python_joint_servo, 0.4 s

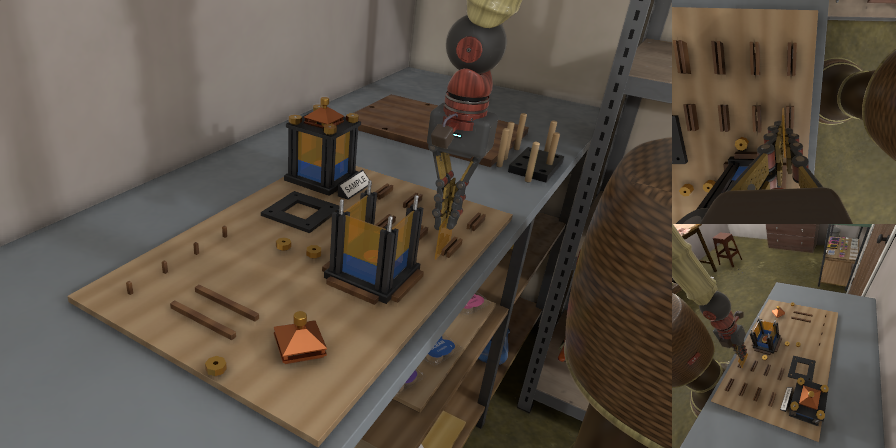R joints -16 8 47 112 -1 14 95, 395 105 80, 0 -1 -100, -98 -22 0, 2. Torso joints 321. Camera -21 871 546, 56 -66 -50, -74 -67 5
arm.servo_j([-0.282, 0.133, 0.820, 1.946, -0.021, 0.238, 1.657])
arm.gripper.move(0.002)
torso.move(0.321)

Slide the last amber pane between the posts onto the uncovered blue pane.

arm.servo_j([-0.282, 0.067, 0.779, 1.987, -0.020, 0.304, 1.581])
arm.gripper.move(0.000)
